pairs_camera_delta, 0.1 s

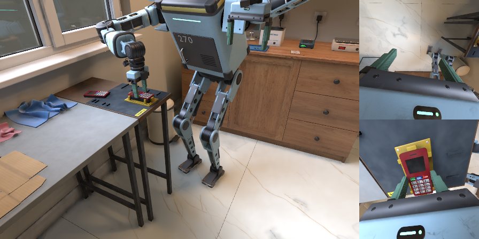R -191 -131 1153, 3 85 52, 46 -47 75, 58. L 220 -250 773, 3 85 52, -76 -32 57, 110. Base. Camera 1288, -3 -85 -52

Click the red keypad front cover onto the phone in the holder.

R: position x=+0 y=+1 z=+1 rotation rx=+0.0 ry=+0.0 rz=+0.1 grip=-10 | L: position x=+0 y=+0 z=+0 | base forward=+0 left=+0 turn_left=+0.0
